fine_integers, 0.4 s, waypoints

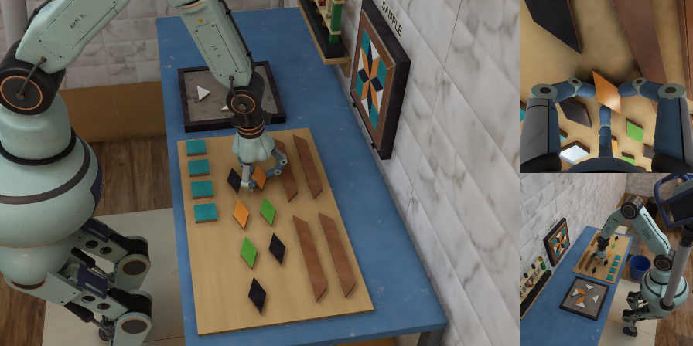R 424 -76 13, 11 0 -99, 50 -86 5, 34, tips 0 -25 132, 23 13 132, -22 10 132. Base. Camera 249 -1085 1003, 13 71 -69, 99 -17 1
42360,-7574,1270,30018,8118,1585,3431,0,-2481,13159,2315,1327,13211,-2161,1039,13162,0,0,0

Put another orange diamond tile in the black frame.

42344,-7510,1946,30019,8116,1571,1940,0,-2382,13156,1754,962,12953,-1718,1180,13053,-9,2,0
